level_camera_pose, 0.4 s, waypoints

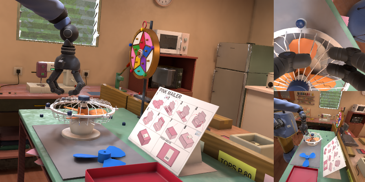R -286 258 1287, 0 100 1, -98 0 19, 25, tips 0 -24 158, 15 23 160, -15 23 160. Base. Camera 1333, 2 16 99, 99 -10 0
R429565572500600501402500519025t500500500i500500500m500500500 B500500500

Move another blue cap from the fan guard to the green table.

R437571556500600500400500492025
